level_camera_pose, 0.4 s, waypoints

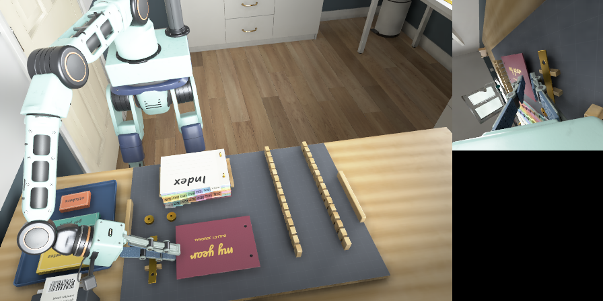R -169 697 340, 83 55 12, -54 84 -7, 17. Base. Camera 745, -3 72 69, 100 5 0
R458674335583555512446584493017 B500500500

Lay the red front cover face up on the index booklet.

R461675335583555512446584493017
